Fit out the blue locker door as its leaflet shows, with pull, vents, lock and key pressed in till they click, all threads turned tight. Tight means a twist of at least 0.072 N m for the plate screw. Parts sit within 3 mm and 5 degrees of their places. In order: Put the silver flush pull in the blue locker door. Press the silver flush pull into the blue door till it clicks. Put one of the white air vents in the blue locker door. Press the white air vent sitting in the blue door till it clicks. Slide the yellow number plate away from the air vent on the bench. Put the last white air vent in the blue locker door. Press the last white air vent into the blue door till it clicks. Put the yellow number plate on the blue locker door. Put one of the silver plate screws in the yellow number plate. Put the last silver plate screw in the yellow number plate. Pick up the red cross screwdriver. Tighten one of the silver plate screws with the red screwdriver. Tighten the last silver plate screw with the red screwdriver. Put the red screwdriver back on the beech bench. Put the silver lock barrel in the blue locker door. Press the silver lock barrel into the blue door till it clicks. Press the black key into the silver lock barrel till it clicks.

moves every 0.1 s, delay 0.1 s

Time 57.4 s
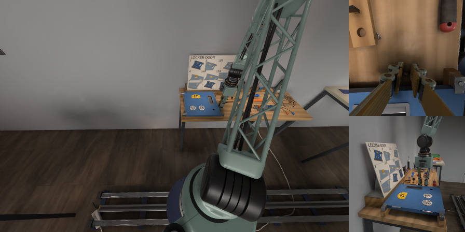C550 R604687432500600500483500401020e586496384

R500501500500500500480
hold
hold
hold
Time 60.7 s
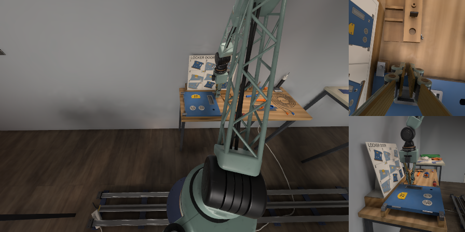C550 R599675456513599499501499400007e571496388

R500501500501500512500
R500501500501500508500
R499501500500500504500
hold
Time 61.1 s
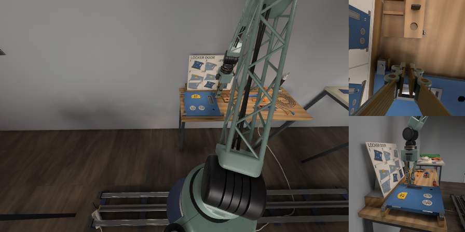C550 R599675457499600500501500400007e578497387

R499500500
hold
R501499500
R502496500
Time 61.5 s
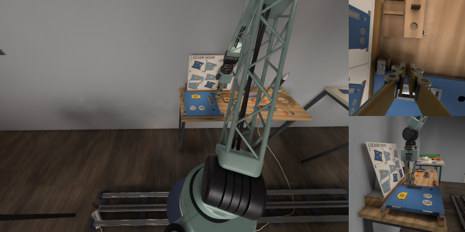C550 R599675457500600500501500400007e578497387

R498488500
R490481500500499499500
R473484501500496499500
R456492501500494499500
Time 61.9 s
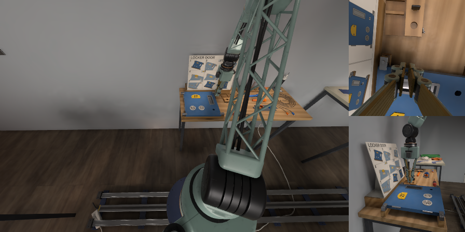C550 R592668457500600501505501400007e574493385

R447498501499493498500
R444498501499492499500
R444498501500492500500
R444499501500492500500
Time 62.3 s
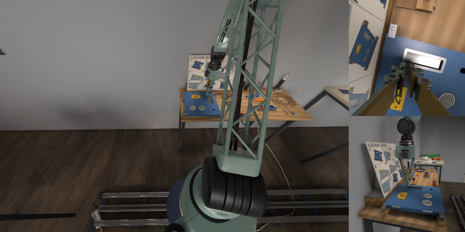C550 R567667457504600500517500401007e557490385

R445499501500492500500
R448500501500493500500
R460505500500495501500
R475511500500496502500
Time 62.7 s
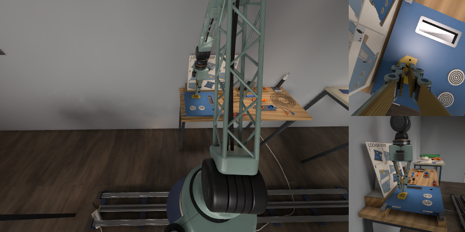C550 R548668458506600501526500403007e543489386

R489512501500498502500
hold
hold
hold
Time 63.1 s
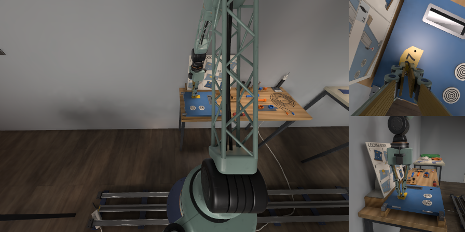C550 R546671458504600501527500404007e541491388

hold
hold
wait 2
R500503500
R500505500
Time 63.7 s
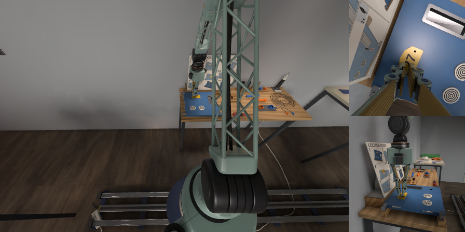C550 R546671458504600501527500404007e542491388

R500506500
R500504500
R500503500
hold
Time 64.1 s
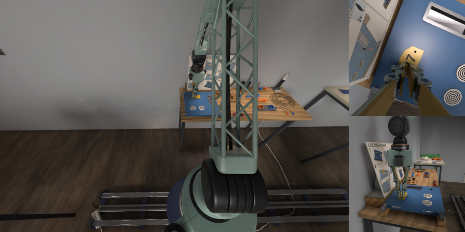C550 R546673458504600501527500404007e542492389

hold
hold
R499502500
R499504500
hold
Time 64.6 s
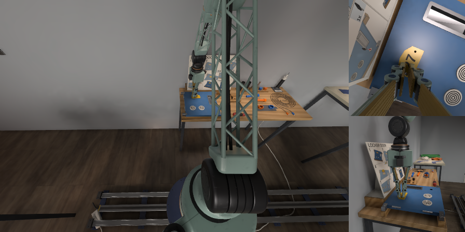C550 R546674458504600501527500404007e541493389

R500501500500500501500
hold
hold
R500500500500500499513
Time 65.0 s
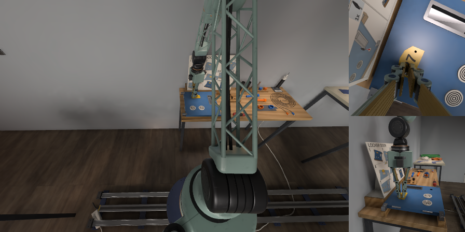C550 R546674458503600501527500404007e542493390

hold
hold
hold
R500500500
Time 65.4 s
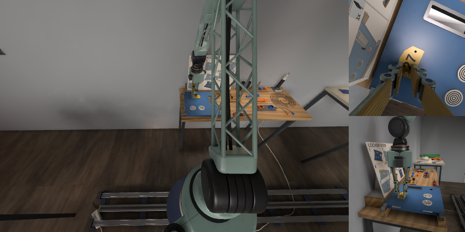C550 R546674458504600501527500404021e542493390

R500495500
R501489500
R505483499500497500500
R513481499500493501500
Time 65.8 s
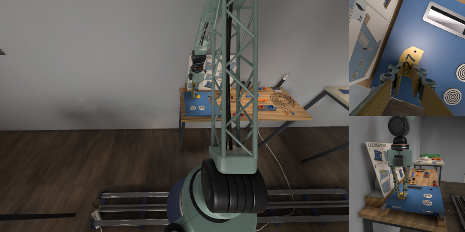C550 R546671458504600501527500404020e542490387

R528487498499487501500
R542496497499480501479
R549501497500477501500
R552500496500475500500
